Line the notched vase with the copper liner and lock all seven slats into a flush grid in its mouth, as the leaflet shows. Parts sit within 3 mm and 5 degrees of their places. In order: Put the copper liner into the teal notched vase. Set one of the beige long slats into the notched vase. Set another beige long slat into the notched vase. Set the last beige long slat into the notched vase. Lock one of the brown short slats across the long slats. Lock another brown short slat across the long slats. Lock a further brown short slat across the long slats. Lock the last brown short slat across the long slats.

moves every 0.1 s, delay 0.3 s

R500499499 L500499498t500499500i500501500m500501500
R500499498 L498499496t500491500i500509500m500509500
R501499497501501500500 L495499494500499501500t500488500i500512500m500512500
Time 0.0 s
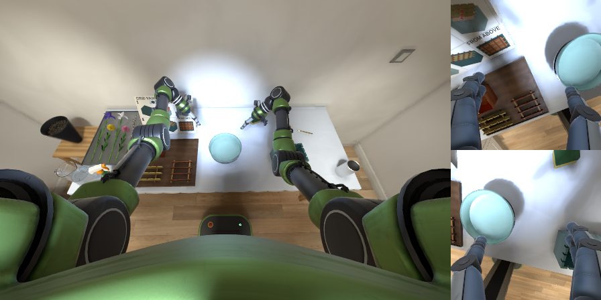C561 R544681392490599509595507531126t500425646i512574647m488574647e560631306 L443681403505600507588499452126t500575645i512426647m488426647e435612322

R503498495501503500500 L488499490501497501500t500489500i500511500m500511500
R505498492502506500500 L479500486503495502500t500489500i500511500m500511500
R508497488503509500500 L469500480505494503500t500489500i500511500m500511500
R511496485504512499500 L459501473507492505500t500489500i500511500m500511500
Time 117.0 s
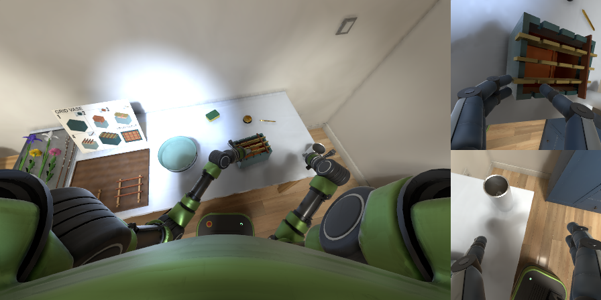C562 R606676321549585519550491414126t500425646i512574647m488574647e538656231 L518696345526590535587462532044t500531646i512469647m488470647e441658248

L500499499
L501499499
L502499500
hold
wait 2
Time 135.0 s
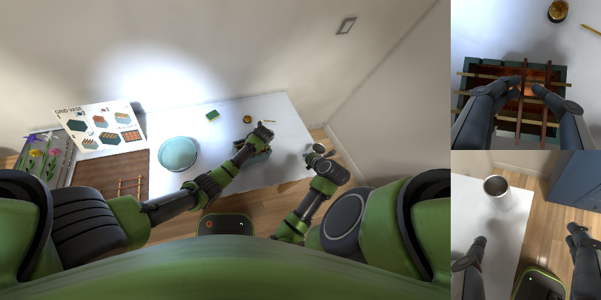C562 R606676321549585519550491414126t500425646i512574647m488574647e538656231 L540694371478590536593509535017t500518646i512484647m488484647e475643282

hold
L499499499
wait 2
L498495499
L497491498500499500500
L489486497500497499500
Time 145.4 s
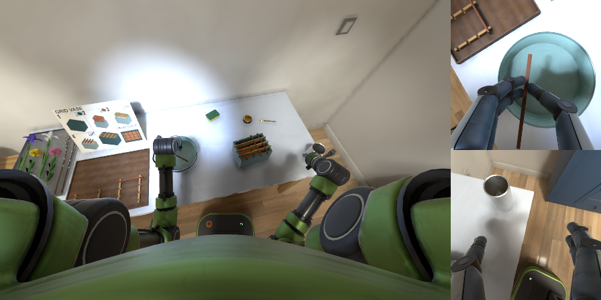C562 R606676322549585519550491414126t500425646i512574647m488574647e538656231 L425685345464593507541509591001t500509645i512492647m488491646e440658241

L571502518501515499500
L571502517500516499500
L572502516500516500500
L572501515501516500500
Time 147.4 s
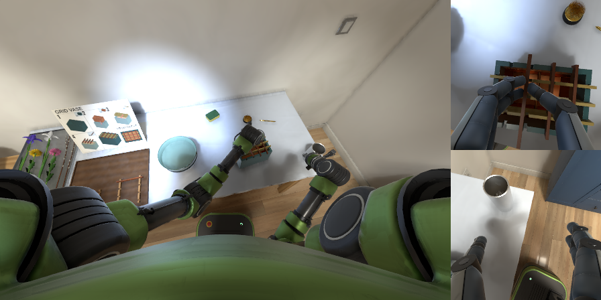C562 R606676321549585519550491414126t500425646i512574647m488574647e538656231 L527690366480592534593508535001t500510645i512492647m488492646e465649276

hold
L499500499
hold
hold
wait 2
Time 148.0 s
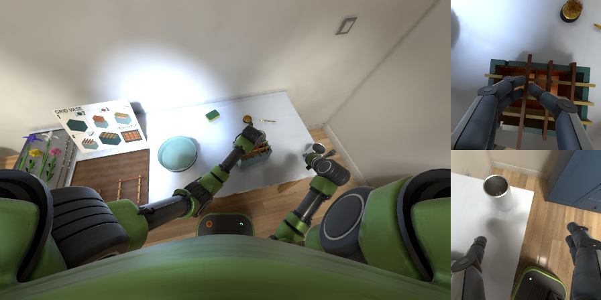C562 R606676321549585519550491414126t500425646i512574647m488574647e538656231 L528691366480592534594507534001t500510645i512492647m488492646e466649276

L498499499
hold
L498499499
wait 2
L499500499t500491497i500510496m500508497
L499501499501498501500t500493497i500508496m500506497
L499503499t500494498i500507497m500505498
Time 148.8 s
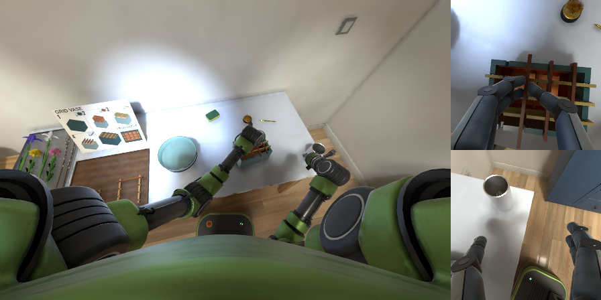C562 R606676321549585519550491414126t500425646i512574647m488574647e538656231 L528691366480592534594507534001t500510645i512492647m488492646e466649276

L500505499502497500500t500495498i500506497
L500506499t500495499i500505498m500504499
L499507498t500496499
L499506499i500504498
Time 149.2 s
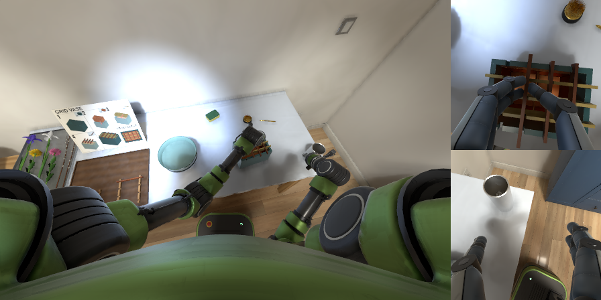C562 R606676321549585519550491414126t500425646i512574647m488574647e538656231 L528692366479592534593508536001t500510646i512492647m488491646e466649276

L499505499m500503498
Lt500497499i500502499m500502499
L499500499t500499500i500501500m500501500
Lt500502500i500499500m500499500
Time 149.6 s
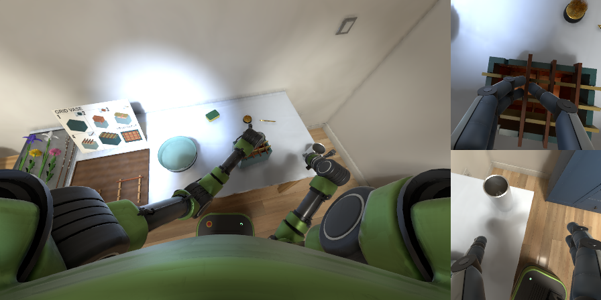C562 R606676321549585519550491414126t500425646i512574647m488574647e538656231 L528695366479591535592507537002t500511646i512492647m488491647e466649276

L499498499t500503500i500498500m500497500
Lt500504500i500496500m500496500
Lt500506500i500493500m500494500
Lt500504499
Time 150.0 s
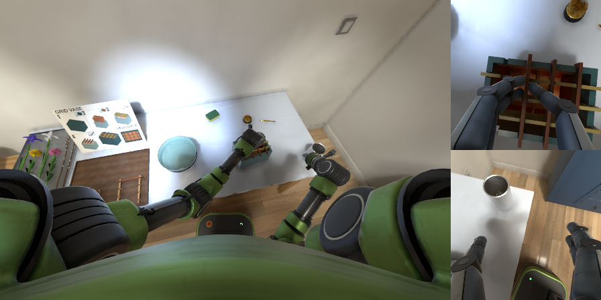C562 R606676321549585519550491414126t500425646i512574647m488574647e538656231 L528695366479591535592507537005t500512646i512491647m488490647e466649276

hold
hold
hold
L499495499
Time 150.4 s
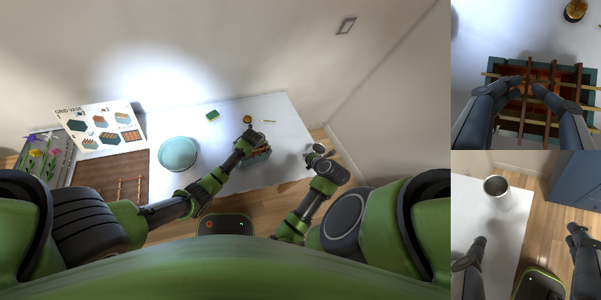C562 R606676321549585519550491414126t500425646i512574647m488574647e538656231 L528695366479591535592507537016t500518646i512485647m488484647e466649276

L497491499500499500500
L489486498500498500500
L479483497500495500500
L464485494500492500500
L451487493500489500500
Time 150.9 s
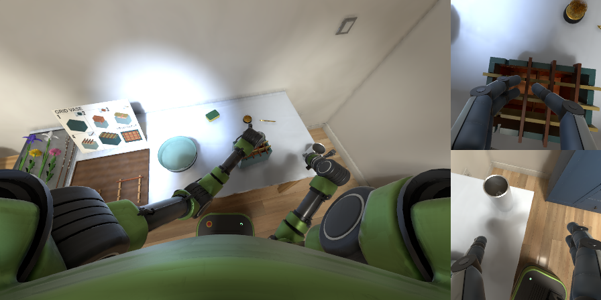C562 R606676321549585519550491414126t500425646i512574647m488574647e538656231 L528693366479591535592507538017t500518645i512484647m488484647e466649276

L440492491499487500500
L434495491499486500500
L431497489499486500500
L430498488499485500500
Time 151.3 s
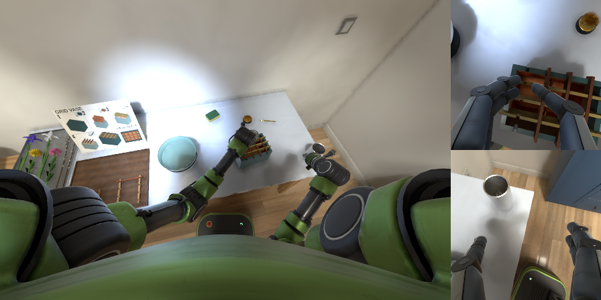C562 R606676321549585519550491414126t500425646i512574647m488574647e538656231 L515689364476591533588507546017t500518645i512484647m488484647e461651272

L430498488499485500500
L430498487499485500500
L430498487499485501500
L430498486499485501500
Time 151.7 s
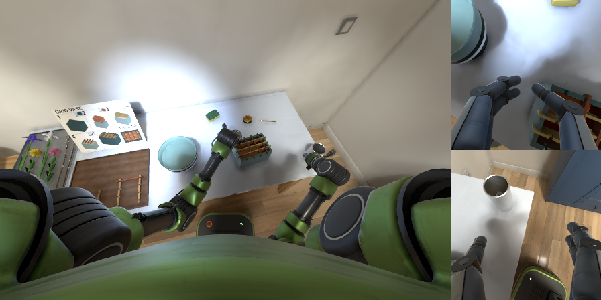C562 R606676321549585519550491414126t500425646i512574647m488574647e538656231 L493688361472592527580507560017t500518645i512484647m488484647e452655265

L430498486499485500500
L430498485500485500500
L430498484500485500500
L430498484500485500500
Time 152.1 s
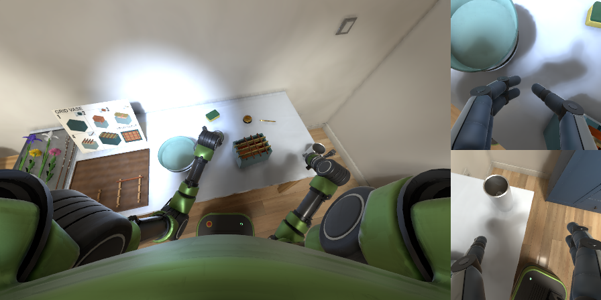C562 R606676321549585519550491414126t500425646i512574647m488574647e538656231 L469687357468592521568507573017t500518645i512484647m488484647e444657257

L431499483499485500500
L431500482499485500500
L432500482499485500500
L432500481499485501500
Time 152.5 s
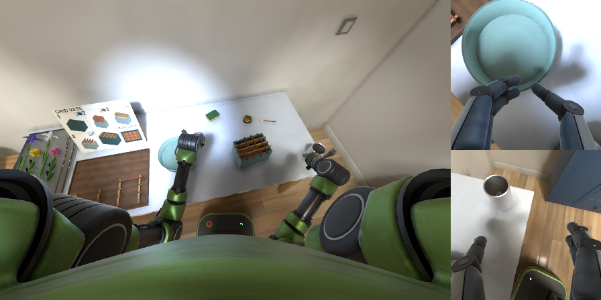C562 R606676321549585519550491414126t500425646i512574647m488574647e538656231 L446687352466593515555507583017t500518645i512484647m488484647e440658248

L432499481500485501500
L432499480500485501500
L432500479500485500500
L433501479500485500500
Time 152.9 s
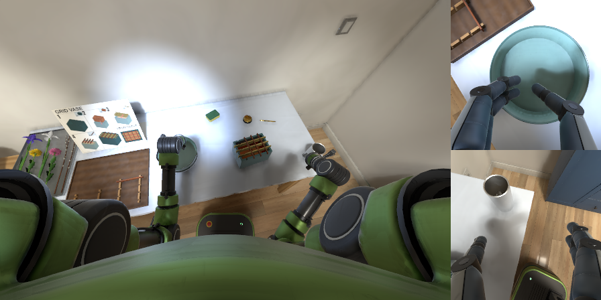C562 R606676321549585519550491414126t500425646i512574647m488574647e538656231 L423687346465593507540508592017t500518645i512484647m488484647e439658243

L433506478499485500500
L435511478499485500500
L436517478499486500500
L437522478500486500500
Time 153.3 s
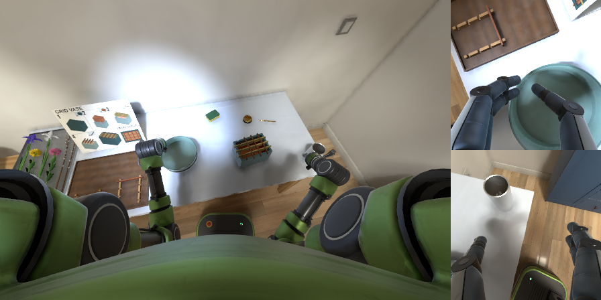C562 R606676321549585519550491414126t500425646i512574647m488574647e538656231 L400687339465594501523507597017t500518645i512484647m488484647e440658242

L438526478500486500500
L439528478500486500500
L440529478500485500500
L440529477500485500500
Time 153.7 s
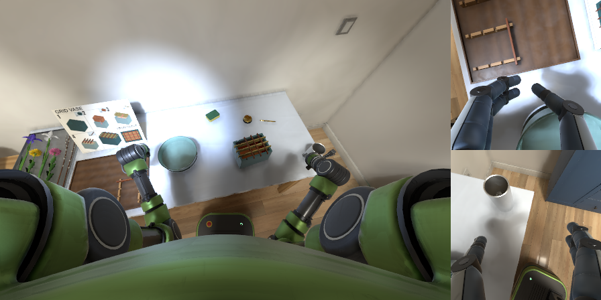C562 R606676321549585519550491414126t500425646i512574647m488574647e538656231 L379693331466594495507508599017t500518645i512484647m488484647e440658244

L443529478500486500500
L448529480500488500500
L459528484500490501500
L471526488500493501500
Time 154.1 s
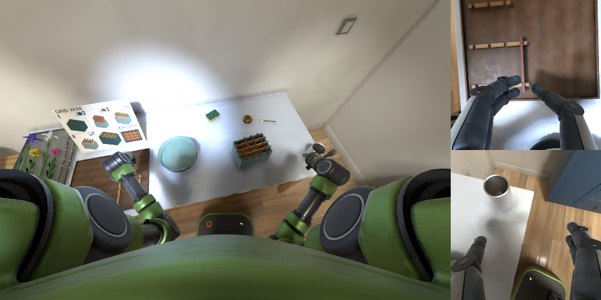C562 R606676321549585519550491414126t500425646i512574647m488574647e538656231 L359703324469594489490508599017t500518645i512484647m488484647e437658248

L483520493500496501500
L492513496
hold
hold
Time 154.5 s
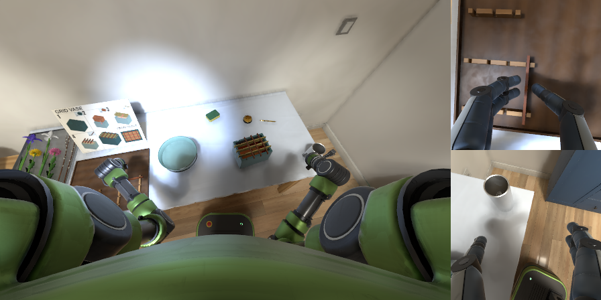C562 R606676321549585519550491414126t500425646i512574647m488574647e539656231 L346713318470594485479508597017t500518645i512484647m488484647e432657253

L501500499
hold
hold
hold
hold
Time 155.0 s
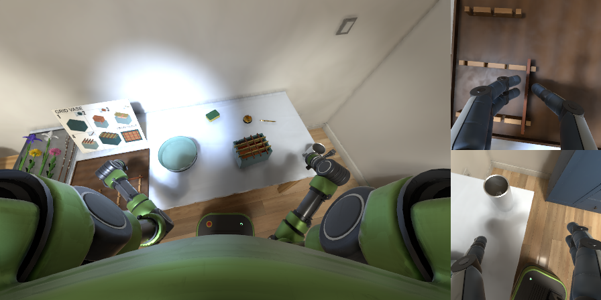C562 R606676321549585519550491414126t500425646i512574647m488574647e539656231 L344715318470594485478508597017t500518645i512484647m488484647e431657253

hold
L501499500
hold
hold
L501499499
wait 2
L501504499
L501508499
L501515499
L500518499i500501500m500501500
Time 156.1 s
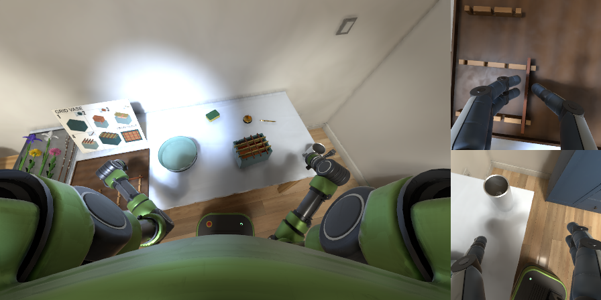C562 R606676321549585519550491414126t500425646i512574647m488574647e539656231 L345715318470594485478508597017t500518645i512484647m488484647e431657253

L500517499t500496499i500504499m500503499
L500512499501500500500t500499500i500501500m500501500
hold
hold
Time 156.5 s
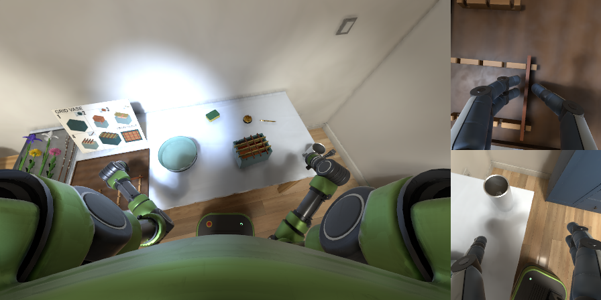C562 R606676321549585519550491414126t500425646i512574647m488574647e539656231 L345720318470594485478508597016t500518645i512484647m488484647e431657253

hold
Lt500496500i500504500m500504500
Li500505500m500505500
L500500499t500495500i500506500m500505500
Lt500495500i500506500m500505500
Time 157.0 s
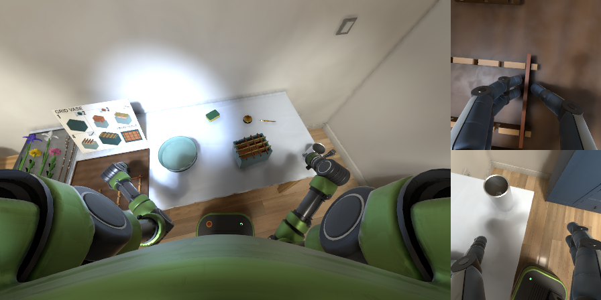C562 R606676321549585519550491414126t500425646i512574647m488574647e539656231 L345722318470594486478508597014t500517645i512485647m488485647e431657253

Lt500495500i500506500m500505500
Lt500501500i500501500m500505500
Lt500497499i500504498m500503499
Lt500492496i500507496m500505497
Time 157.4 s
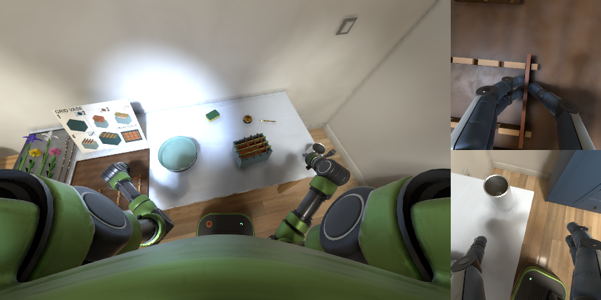C562 R606676321549585519550491414126t500425646i512574647m488574647e539656231 L345723318470594486478508597004t500512645i512490647m488490647e431657253

Lt500486493i500510495m500508495
Lm500509496
Li500510496
Lt500488495m500509496
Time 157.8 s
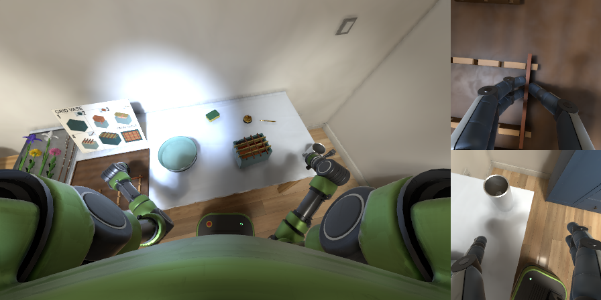C562 R606676322549585519550491414126t500425646i512574647m488574647e539656231 L345723318470594486478508597001t500511645i512492647m488492647e430657253

hold
hold
L501495499
L502490499
L506481501500501500500
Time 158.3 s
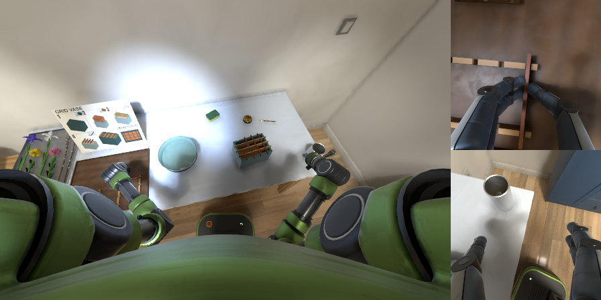C562 R606676321549585519550491414126t500425646i512574647m488574647e539656231 L345723318470594486478508597001t500510645i512492647m488492646e430657253

L512473504500503500500
L520463508500506500500
L528456511500508500500
L535452514500509500500
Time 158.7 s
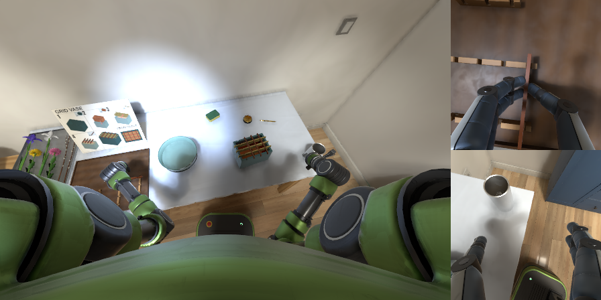C562 R606676321549585519550491414126t500425646i512574647m488574647e539656231 L346719318470594486479508597001t500510645i512492647m488492646e431657253

L541450517500511500500
L545451518500512500500
L548454518500513500500
L552461519500513500500
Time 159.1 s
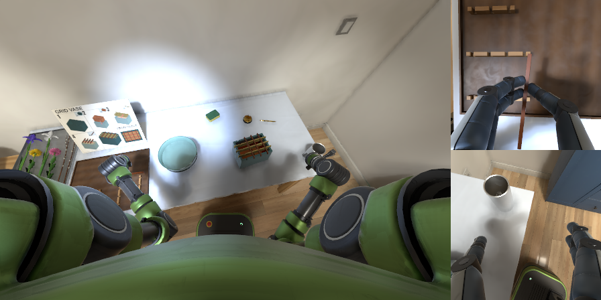C562 R606676321549585519550491414126t500425646i512574647m488574647e539656231 L355705323468594489487507599001t500510645i512492647m488492646e435658250

L556469520500514500500
L559479522500515500500
L562487522500515500500
L564494522500515500500
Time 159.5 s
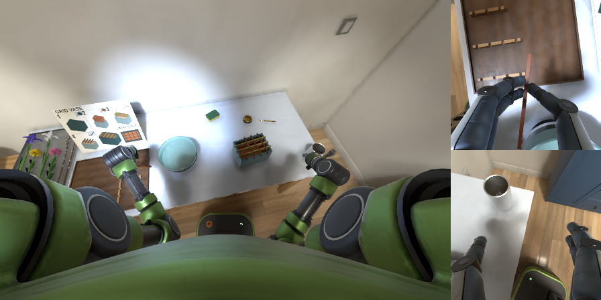C562 R606676321549585519550491414126t500425646i512574647m488574647e538656231 L371690329466594494502508600001t500510645i512492647m488492646e438658248

L566498521500516500500
L566499521500516500500
L567500520500516500500
L567499519501516500500
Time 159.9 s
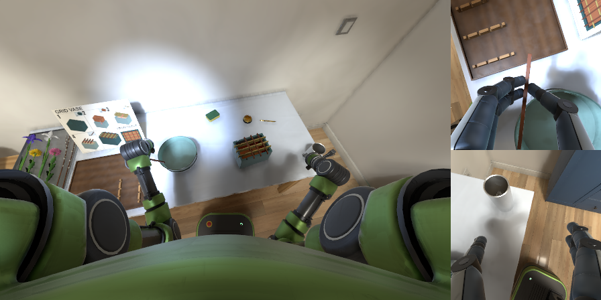C562 R606676321549585519550491414126t500425646i512574647m488574647e538656231 L392686337465594499519508598001t500510645i512492647m488492646e440658245

L568500518501516500500
L568500517501516500500
L569500516501516500500
L569501515501516500500
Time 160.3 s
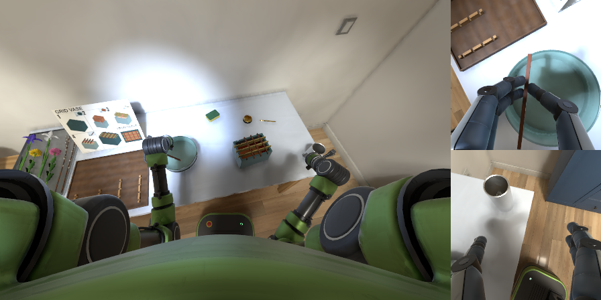C562 R606676321549585519550491414126t500425646i512574647m488574647e538656231 L414685344464593506537508593001t500510645i512492647m488492646e440658243

L569501515500516500500
L569502514500516499500
L569502513500516499500
L569502512501516499500
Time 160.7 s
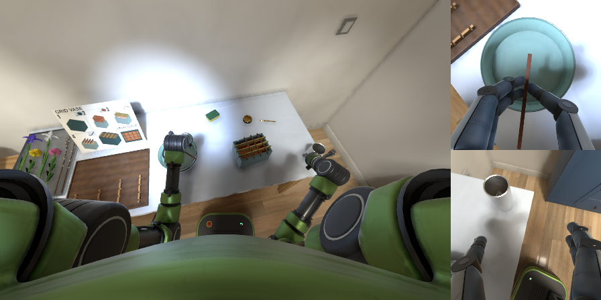C562 R606676321549585519550491414126t500425646i512574647m488574647e538656231 L437686350465593513553508584001t500510645i512492647m488492646e439658245

L569502511501516500500
L569502510501516500500
L569502509501516500500
L568502509501516499500
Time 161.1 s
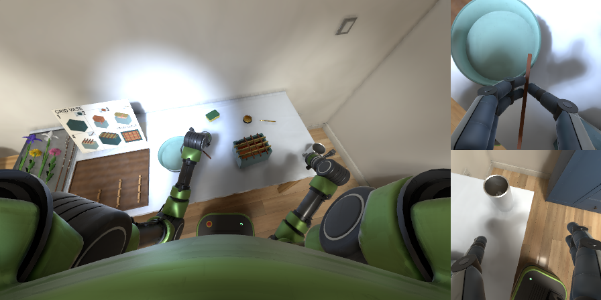C562 R606676321549585519550491414126t500425646i512574647m488574647e538656231 L460686355468593519568508573001t500510645i512492647m488492646e441658251

L567502508501515499500
L565502507500515499500
L563501506500515500500
L558501505501514500500
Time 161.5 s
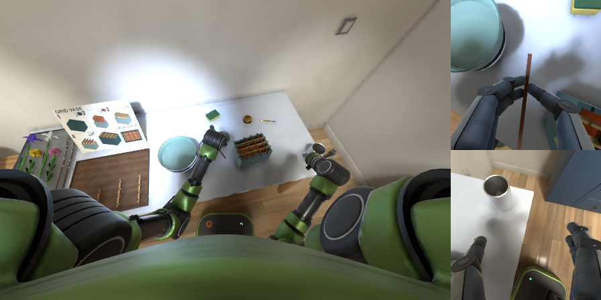C562 R606676321549585519550491414126t500425646i512574647m488574647e538656231 L483687359471592526580508560001t500510645i512492647m488492646e446657259

L552501503501513499500
L544502502501511499500
L536503502500509499500
L527505501500507499500
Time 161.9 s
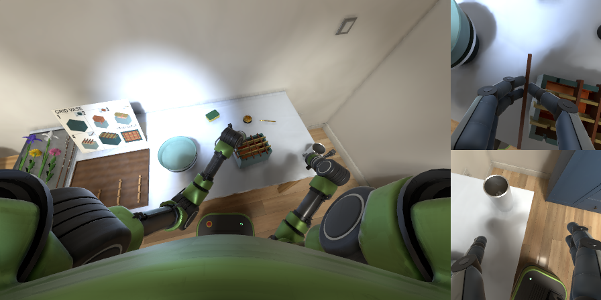C562 R606676321549585519550491414126t500425646i512574647m488574647e538656231 L504688361475592531588509546001t500510645i512492647m488492646e453655266

L519507500500505499500
L511506500
L505505499t500489495i500511495m500510495
L501503499
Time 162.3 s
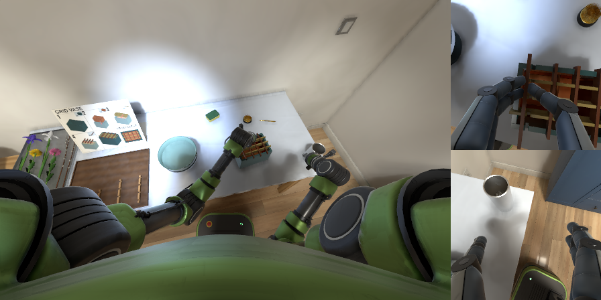C562 R606676321549585519550491414126t500425646i512574647m488574647e538656231 L516689362479592533593508536001t500510645i512492647m488492646e458653270

hold
hold
hold
hold
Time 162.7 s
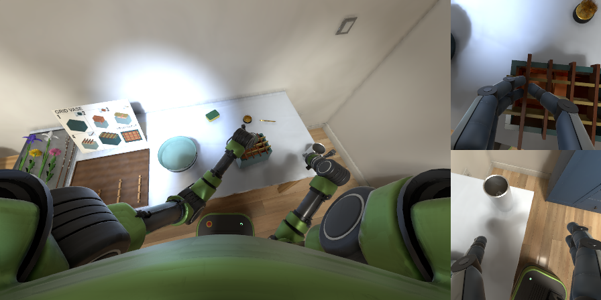C562 R606676321549585519550491414126t500425646i512574647m488574647e538656231 L518691362480592534593508535001t500510645i512492647m488492646e460652271

hold
hold
L498499499
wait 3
L499500499t500491497i500510496m500509497
L499501499501500500500t500493498i500508497m500507498
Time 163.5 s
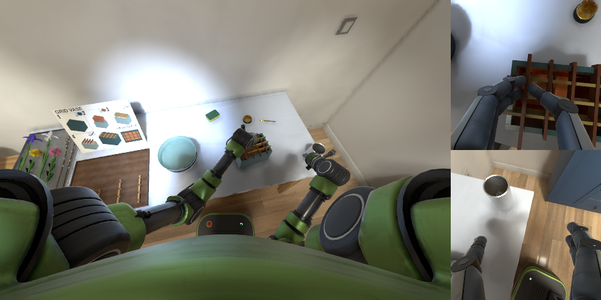C562 R606676321549585519550491414126t500425646i512574647m488574647e538656231 L518691362480592534593508535001t500510645i512492647m488492646e459652271

L499503499502499501500t500494498i500507497m500506498
L499504499t500495498i500505498m500505498
L499505500t500496498i500504498m500504498
L499506500501500500500
L499506500t500497499i500503499m500503499
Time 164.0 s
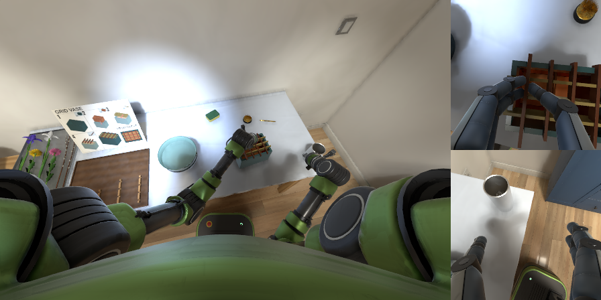C562 R606676321549585519550491414126t500425646i512574647m488574647e538656231 L518692362480592534593508535001t500511645i512492647m488492647e459652270

L499506499
L499505499m500502499
L500502499t500499499i500501499m500501499
L500499499t500501500i500500499m500499500
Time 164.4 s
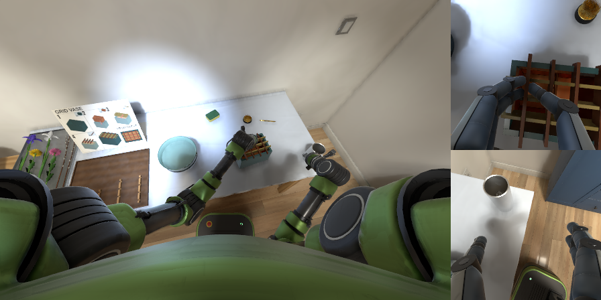C562 R606676321549585519550491414126t500425646i512574647m488574647e538656231 L518694363479591535593508536002t500511645i512492647m488492647e459653270

Lt500502500i500498500m500498500
Lt500503500i500497500m500497500
Lt500504500i500496500m500496500
Li500494500m500494500
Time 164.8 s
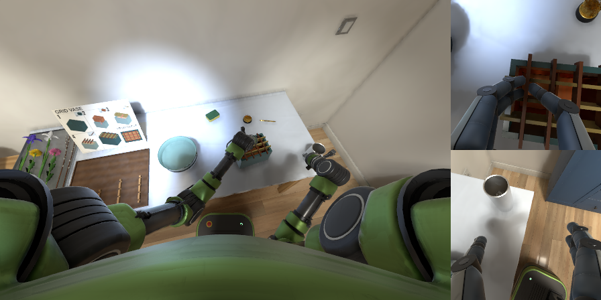C562 R606676321549585519550491414126t500425646i512574647m488574647e538656231 L518695362479591535593508536004t500512645i512491646m488491647e459653270

hold
Lt500501500
Lt500501500i500498500
L499499499
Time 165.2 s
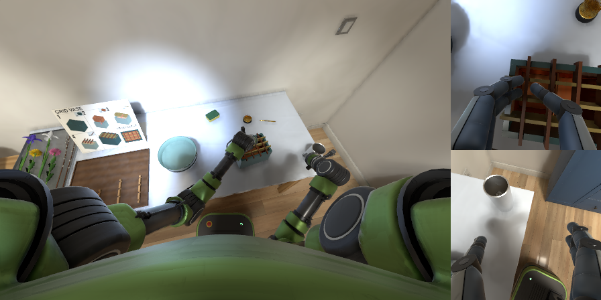C562 R606676321549585519550491414126t500425646i512574647m488574647e538656231 L518695362479591535593508536012t500516645i512487646m488487647e459653270

L499498499
L499496499
L499492499
L499486497
L498480495
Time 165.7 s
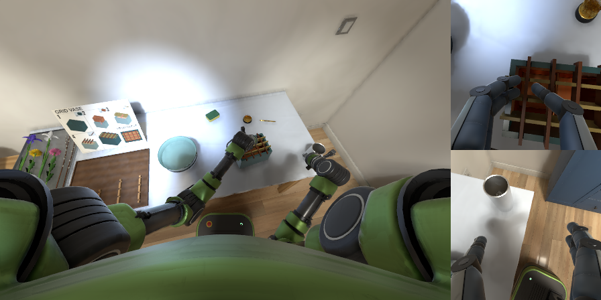C562 R606676321549585519550491414126t500425646i512574647m488574647e538656231 L518695362479591535593508536016t500517646i512483646m488484647e459653270

L498473490
L497468484t500507500i500494500m500493500
L496464477501500499500
L495464472t500505500i500495500
